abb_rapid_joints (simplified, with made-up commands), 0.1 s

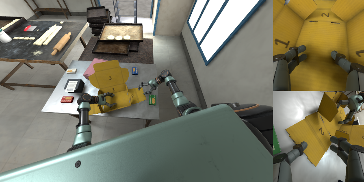R joints 15 16 70 67 -91 -70, 489 -181 53, 0 79 -61, 45 55 71, 55, tips 0 -36 146, 12 36 147, -12 36 147. L joints 7 1 81 45 -80 -1, 490 79 22, 15 -69 -70, -99 -11 -10, 60, tips 0 39 146, 12 -38 147, -12 -37 146. Torso joints 791. Base. Camera 114 -19 736, 49 -14 -86, -28 -96 0
T_ROB_R: MoveAbsJ [14.9,16.2,69.8,67.5,-91.3,-70.2], v10, fine, tool0;
T_ROB_R: g_MoveTo 55.0;
T_ROB_R: Set_thumb [0.0,-36.2,145.9];
T_ROB_R: Set_index [11.5,35.7,146.8];
T_ROB_R: Set_middle [-11.5,36.2,146.9];
T_ROB_L: MoveAbsJ [7.5,0.6,80.8,45.4,-80.3,-0.6], v10, fine, tool0;
T_ROB_L: g_MoveTo 59.8;
T_ROB_L: Set_thumb [0.0,39.4,145.6];
T_ROB_L: Set_index [11.5,-38.0,146.6];
T_ROB_L: Set_middle [-11.5,-36.9,146.0];
Set_torso [790.7];
Set_base [0.0,0.0,0.0];

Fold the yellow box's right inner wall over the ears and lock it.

T_ROB_R: MoveAbsJ [15.6,17.7,67.9,68.6,-91.5,-89.0], v100, fine, tool0;
T_ROB_R: g_MoveTo 45.7;
T_ROB_R: Set_thumb [0.0,-30.6,145.9];
T_ROB_R: Set_index [11.5,30.7,146.8];
T_ROB_R: Set_middle [-11.5,31.2,146.9];
T_ROB_L: MoveAbsJ [6.8,0.2,80.0,44.5,-78.5,-2.1], v80, fine, tool0;
T_ROB_L: g_MoveTo 60.0;
T_ROB_L: Set_thumb [0.0,39.8,146.5];
T_ROB_L: Set_index [11.5,-38.4,146.6];
T_ROB_L: Set_middle [-11.5,-35.9,145.8];
Set_torso [789.9];
Set_base [-0.1,-0.1,0.0];
